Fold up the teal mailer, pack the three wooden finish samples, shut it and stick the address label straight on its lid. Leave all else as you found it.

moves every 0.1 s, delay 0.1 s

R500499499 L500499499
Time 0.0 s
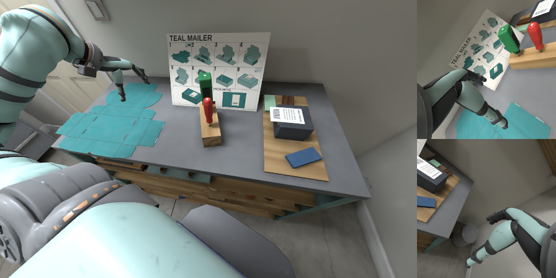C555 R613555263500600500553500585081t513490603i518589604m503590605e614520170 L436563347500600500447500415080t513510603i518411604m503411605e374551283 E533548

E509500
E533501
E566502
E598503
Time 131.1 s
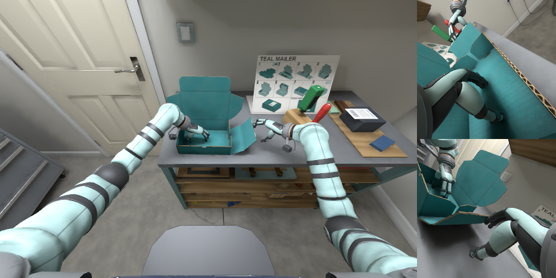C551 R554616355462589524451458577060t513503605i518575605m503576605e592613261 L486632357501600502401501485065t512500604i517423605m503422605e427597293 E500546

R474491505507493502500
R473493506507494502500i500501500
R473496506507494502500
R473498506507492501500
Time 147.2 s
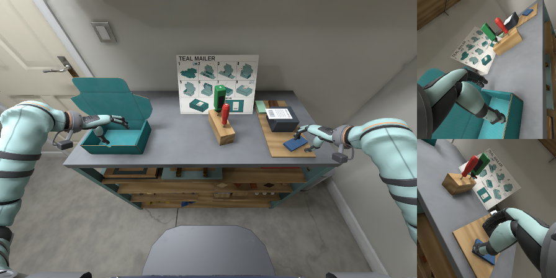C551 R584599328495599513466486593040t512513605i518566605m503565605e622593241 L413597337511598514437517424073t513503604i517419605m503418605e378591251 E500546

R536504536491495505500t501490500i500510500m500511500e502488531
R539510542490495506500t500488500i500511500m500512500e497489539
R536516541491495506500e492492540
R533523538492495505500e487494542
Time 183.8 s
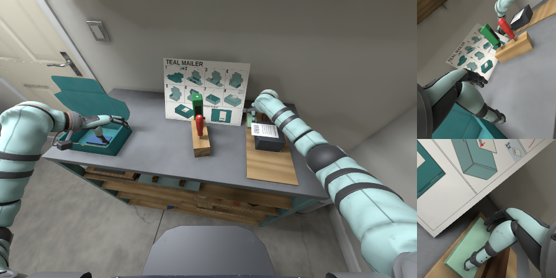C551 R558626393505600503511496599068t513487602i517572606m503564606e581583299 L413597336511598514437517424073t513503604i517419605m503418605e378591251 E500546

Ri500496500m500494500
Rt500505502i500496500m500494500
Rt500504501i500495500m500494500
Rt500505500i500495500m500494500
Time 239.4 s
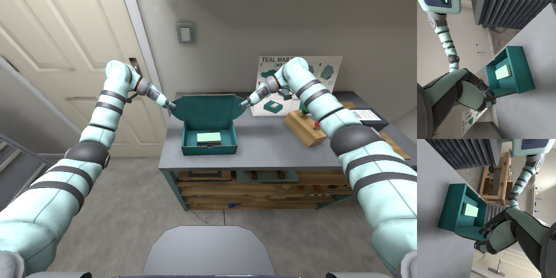C551 R536592373455577546429500430014t512518605i518544606m503545605e589567302 L461592370543576548426500567002t513471604i517461604m504452605e417581299 E500546

R500499498t501514497i499494497m500498498
Rt501512498
Rt501509498m501495498
Rt501508498i500498499m501494497
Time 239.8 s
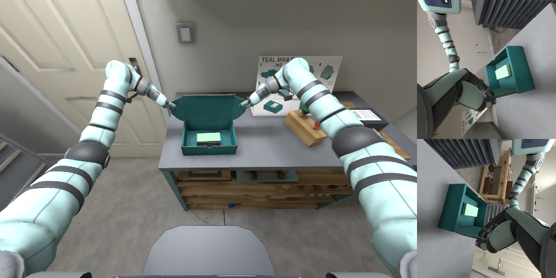C551 R536592373455577546428500430006t512524604i517538603m503546605e590567301 L461592370543576548426500567002t513471604i517461604m504453605e417581299 E500546

Rt501510497i500497498m501492496
R498499499t501512497i500496498
Rt501513496i500495498m500492496
hold
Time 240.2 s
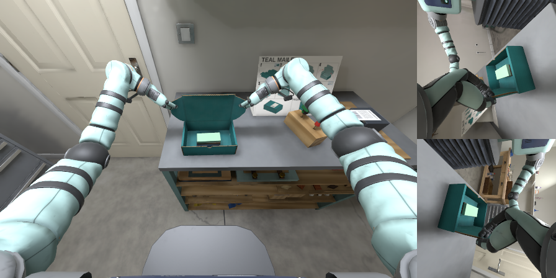C551 R536592373455577546428500430004t512525604i517537602m504545605e590567302 L461592370543576548426500567002t513471604i517461604m504453605e417581299 E500546

Rt502516496i499494498m500490496
hold
Rt502516495i499494497
hold
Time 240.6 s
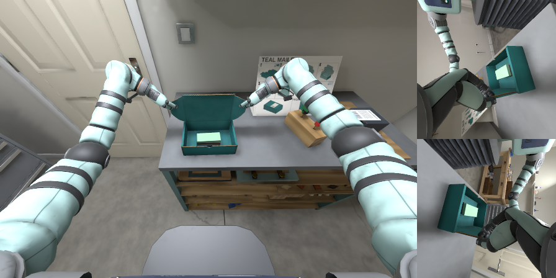C551 R536592373455577546428500430002t512525604i517536603m505544605e590567302 L461592370543577548426500567002t513471604i517461604m504453605e417581299 E500546

R498499497501505501500 L501499497500494500500
R496499495502513501500t503516495i501492497 L504499495501486499500
R494498492502517501500 L506500492502481499500
R493498490503518502500 L507500491503479498500m499503499
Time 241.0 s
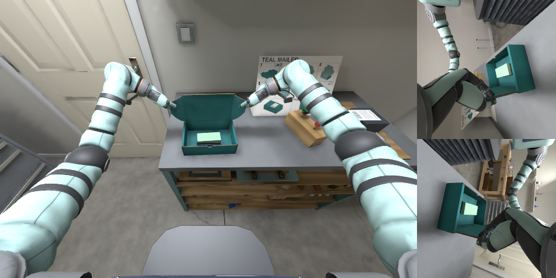C551 R535592372459576551422500437001t511526604i515536603m505542605e593570299 L462592369539576552419500559002t513471604i517461604m504453605e416585297 E500546

R492499490503519502500 L509500491503479498500
R490500489503520502500 L511501490503480499500e508526483
R489500488504520502500 L513502490504480499500
R488501489504520501500t503516495m499496498 L514502490504480498500i500505498m500501500
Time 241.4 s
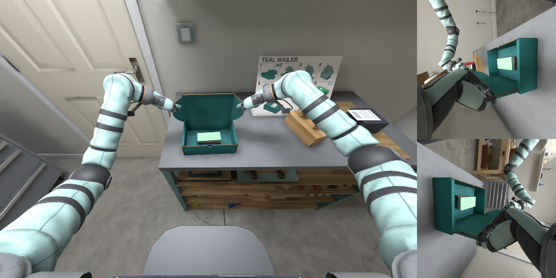C551 R532592368475573563407501462000t512525604i516535603m505540604e602575292 L465592366521573565405499532001t513471604i517461604m503454605e416596289 E500546

R485502490505519501500 L516502491505480499500
R483502491507518501500 L517504493507481499500t503488496m501502499
R482505493510516501500m499499499 L518506494510483499500
R482508495514513501500i500491495 L518509496513487500500
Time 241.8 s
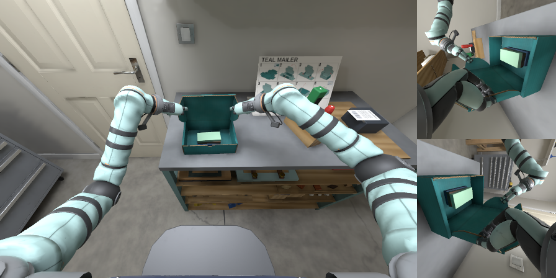C551 R527593365494567574400501491000t512526604i516536603m504539603e604578289 L470593363502567574400500502001t514471604i518461604m503455604e422606282 E500546

R486513495517509501500m500501500 L514514496517491501500e514522472
R492518494519505500500m500499500 L509519494519495502500e498520467
R496515494515502499500 L504516494515499502500
hold
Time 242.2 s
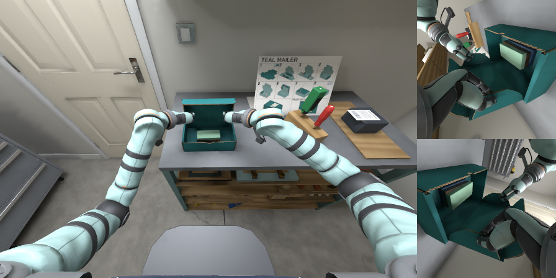C551 R522598363504548588400499505000t514526604i517537604m504539603e599593282 L476598361489548587401500488000t515471604i518460604m504456604e427615270 E500546

L500502499502500500500
hold
hold
R500503499501500499500 L500503499501500501500t501489496
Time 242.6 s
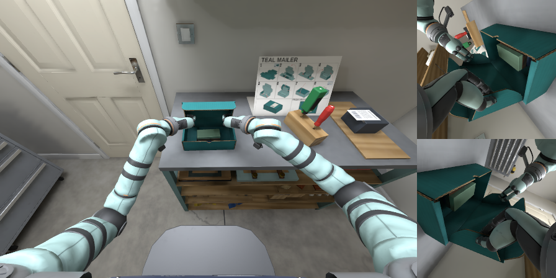C551 R521599362504542591400499505000t514526604i517537604m503538603e598596279 L476599361489542590401501487000t515471604i518460604m504456604e426617267 E500546

R500513494507500498500 L500513495506501501500
R501522489513500498500t500514495 L500523490512501501500
R502526488515499499500 L499527487515501502500
R503525489513498499500 L497526488514502502500
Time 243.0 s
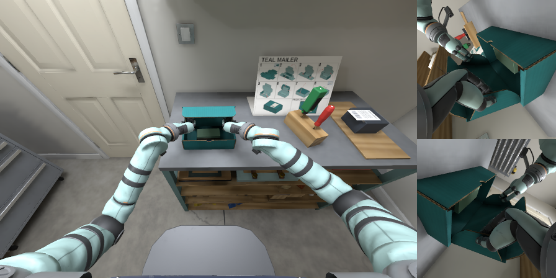C551 R522604360505533594400499505000t514526604i517537604m503538603e598602273 L476604359489533594401501488000t515470603i518459605m504456604e425619260 E500546

R506519492509497498500 L494520492509504501500
R508512495504497499500 L492513494504504501500t500490497i499508497
R505506498501498500500 L494507497
R502502499t499513496i499488494m501498499 L498503498500501500500t501490497m500502500
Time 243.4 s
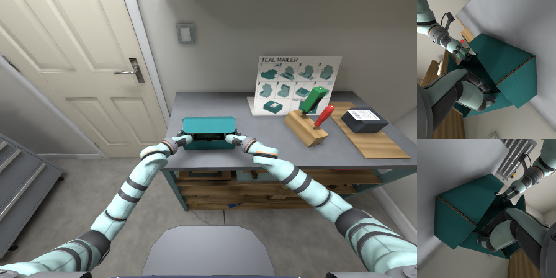C551 R524612356501519598400500501000t514527604i517537604m503538603e599607263 L474612355492519598400500492000t514470603i518459605m504456604e417620252 E500546

L500500499500501500500
L500500499t501488496i498509496
hold
hold
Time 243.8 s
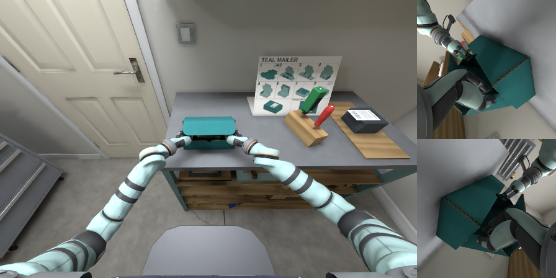C551 R524612356500519598400500500000t512526604i517537603m504538603e599607263 L473613355494519598400500494000t513470604i518460605m504458604e416620252 E500546

Rt501511497i500492496m500499499
R500498499t500504499i500497499 Li501510495
Rt500499500i500501500m500501500
Rt500499500m500501500
R499498498t500498499i500502500m500502500 Lt502488496i496507497
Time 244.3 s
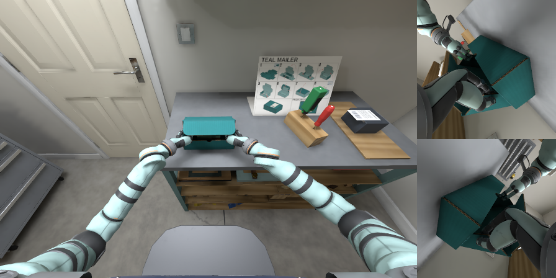C551 R525612356500519598400500500000t513525604i516538604m504539603e600607263 L473613355494519598400500494000t513471604i521461604m504458604e416620252 E500546

R499498495i500502500m500503500
R500496488500501500500t500495500i500508501m500508501
R501495481t500491501i500517502m500515502 Lt503488496i497509496
R504493479t500494501i501515501m500513502
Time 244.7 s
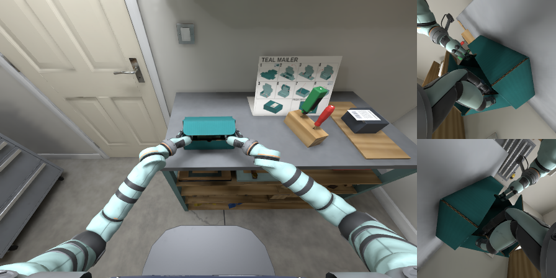C551 R525612354501519598400500501007t512522603i516541604m504543603e600608261 L474613355494519598400500494000t513470604i518460605m504458604e416620251 E500546

R510492480t500498500i501510500m499509501
R522490486t500503500 Li501510495
R532487492499501500500t500502500i501504500m499504500
R529481498493504503500t500495500i500509500m500508500
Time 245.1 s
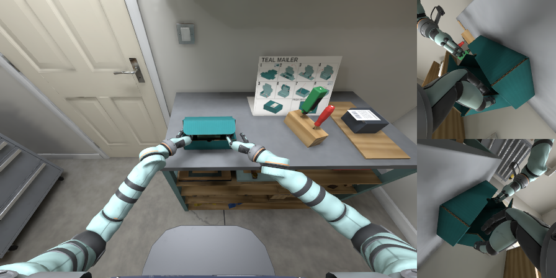C551 R530609346501520598400500501026t512518604i517556605m504556605e606606255 L474613355494519598400500494000t512470604i515460605m504458604e416620252 E500546

R520477501486507505500t500489500i500513500m500513500
R509472505480511507500t500484500i500516500m500516500
R501467508475514509500t500482500i500517500m500517500
R497466509473515510500t500482499i500517500m500518500
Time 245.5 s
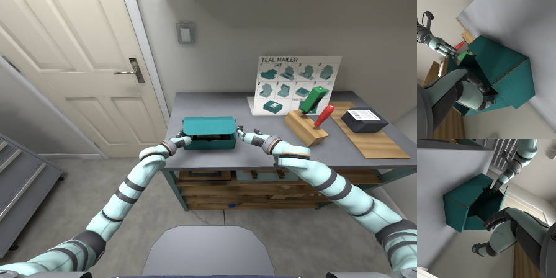C551 R539600347509538592401494512048t512509604i517569605m504569605e612598259 L473613355494519598400500494000t512470604i515460604m504458604e415620252 E500546

R496467508472516510500t500487499i500511500m500514500
R493471507473517511500i500507499
R487477507476518511500
R479485506478520512500
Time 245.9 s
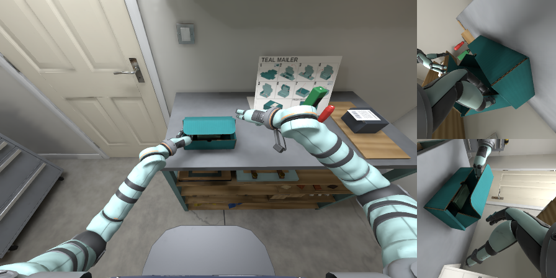C551 R538588350519574565409489539081t512490603i518586605m503588605e607588279 L473613355494519598400500493000t512470604i515460604m504458604e416620251 E500546

R472493504480522512500
R467498503482524512500
R464501503483526513500e459494526 Lt504488496i502511495
R463503503484526513500e458496522
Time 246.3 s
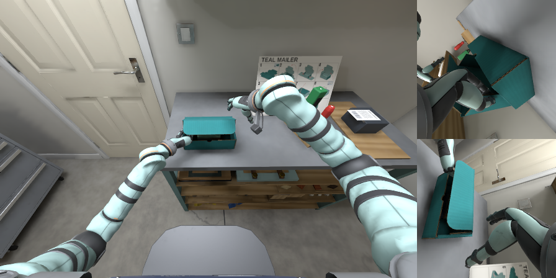C551 R526586351520593532429491570081t512490603i518588604m503589605e593582294 L474613355494519598400500493000t512470604i515460604m504458604e416620251 E500546

R463503503484525513500
R465504502486523512500
R468507501488520510500
R474512500492513506500
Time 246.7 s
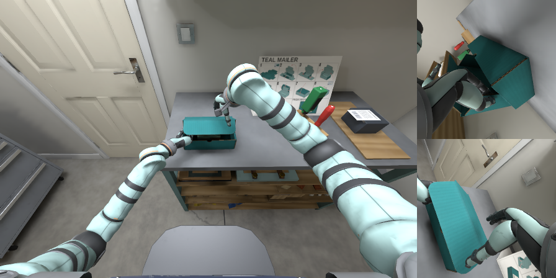C551 R510588352508600502461501592081t512490603i518588604m503589605e576579303 L474613355494519598400500493000t511470604i515460604m504458604e416620251 E500546

R481515499496505503500
R490515497496501501500
R497513495495500499500
R500507496
